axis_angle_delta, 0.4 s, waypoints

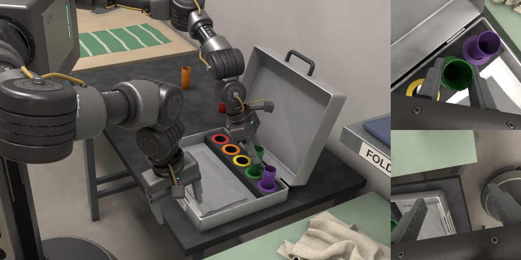R 466 -358 193, 19 11 -97, -84 -50 -23, 85. L 677 -29 104, 47 -17 -87, -35 -94 0, 33. Base. Camera 486 -1074 863, 1 84 -55, 100 3 6

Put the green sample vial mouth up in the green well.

right position: 0.0 0.1 0.0; rotation: 0.61 -0.77 -0.17 0.2
left position: 0.0 0.0 -1.1; rotation: -0.43 -0.32 0.85 0.4; gripper: 0.0
base: 0.0 0.0 0.0
